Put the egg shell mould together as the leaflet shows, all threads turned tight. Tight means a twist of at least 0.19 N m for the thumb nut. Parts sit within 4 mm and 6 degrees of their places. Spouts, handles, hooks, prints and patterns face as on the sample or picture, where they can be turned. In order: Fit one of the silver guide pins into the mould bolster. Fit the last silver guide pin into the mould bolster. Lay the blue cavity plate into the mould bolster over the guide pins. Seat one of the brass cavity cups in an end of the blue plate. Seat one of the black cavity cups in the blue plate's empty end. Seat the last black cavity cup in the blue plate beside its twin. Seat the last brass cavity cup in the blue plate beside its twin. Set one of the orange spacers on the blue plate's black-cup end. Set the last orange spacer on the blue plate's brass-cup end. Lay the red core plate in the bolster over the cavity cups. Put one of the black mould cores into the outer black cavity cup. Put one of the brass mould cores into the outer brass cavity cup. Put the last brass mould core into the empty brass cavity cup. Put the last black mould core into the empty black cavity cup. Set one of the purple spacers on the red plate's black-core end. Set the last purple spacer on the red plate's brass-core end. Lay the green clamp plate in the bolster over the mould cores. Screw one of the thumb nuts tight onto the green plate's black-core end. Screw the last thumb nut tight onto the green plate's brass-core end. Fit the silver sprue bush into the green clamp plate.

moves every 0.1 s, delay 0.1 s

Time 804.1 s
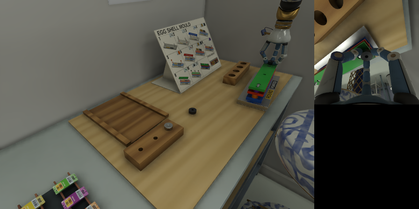C533 R632577453499600500595501468025t500480646i518510646m482510646e597482387

R500500500500553499500m509493496
R500500500500554500500
R500500499500554500500
R500500500500553500500
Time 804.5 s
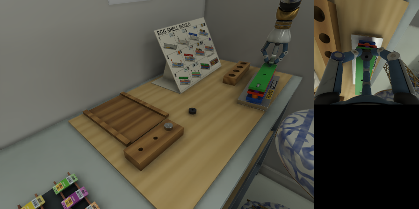C533 R632577453500600500531501405025t500480646i518510646m482510646e589488388

R500500500500553500500
R500500500500554500500
R500500500500542500500e491512502
R500500500500519500500
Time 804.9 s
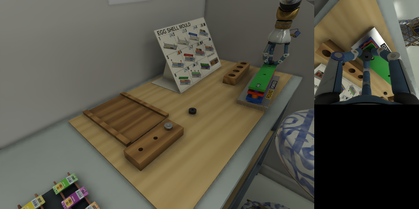C533 R631577453500600501453500412025t500480646i518510646m482510646e585493389

hold
Rt500506498i492497497m506495497
hold
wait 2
R500501500
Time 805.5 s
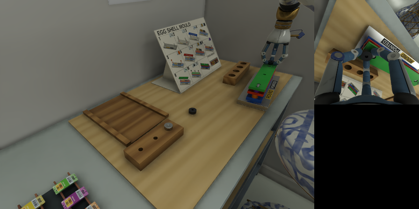C533 R631577453500600501446500416025t500479646i518510646m482510646e585493389

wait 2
Rt500505498i494497497m505496497
Rt500502499i498499499m502499499
Rt500499500i501500500m499500500
Rt500499500i501501500m499500500
Rt500498500i501501500m498501500
Rt500497500i502501500m498501500
Rt500497500i503501500m497502500
Ri503502500m498501500
R500500500500497500500m499501500
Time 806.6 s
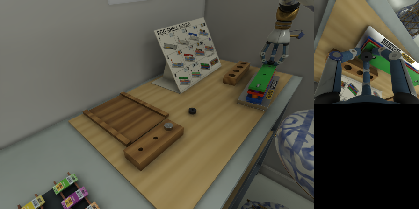C533 R631577453500600501446500416033t500475646i521512647m478512646e585493389

R500500500500478500500t500499500i501501500
R500499500500458500500
R500499500500450500500m499501500
R500500500500448500500
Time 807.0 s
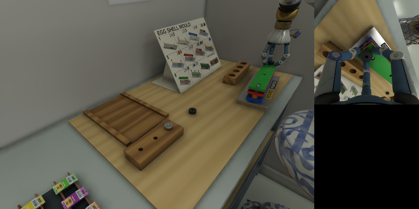C533 R631577453500600500476500403035t500474646i522513647m478512646e587491389

R500499500500448500500
R500499500500448500500e509491498
R500500500500448500500
R500500500500448500500
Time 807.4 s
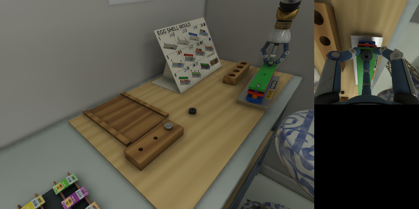C533 R632577453500600500553500415036t500474646i522513647m477513646e591486388

R500499500500448500500
R500499500500448500500
R500500500500448500500
R500500499500448501500
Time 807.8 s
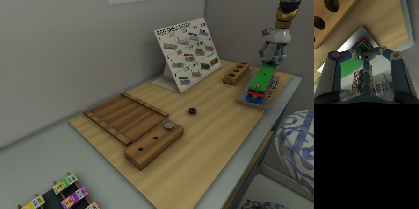C533 R631577453500600500599500490036t500474646i522513647m477513646e598481386

R500499500500448501500
R500500500500449500500
R500500500500449500500e510495498
R500500500500448500500
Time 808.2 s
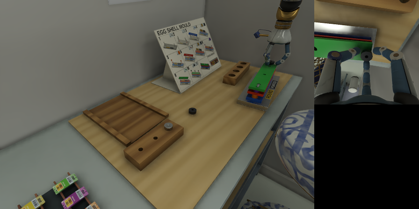C533 R632577453500600501577500564036t500474646i522513647m477513646e604478385

R500499500500448500500
R501499500500448500500
R500500500500448500500
R500500500500448500500
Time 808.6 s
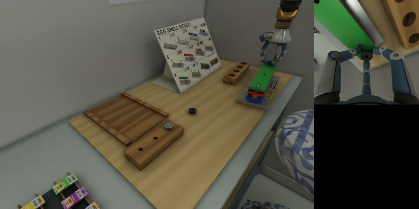C533 R632577453500600500508500600036t500474646i522513647m477513646e610476385

R500500500500448500500
R500500500500449500500
R500499500500448500500
R500499500500448500500
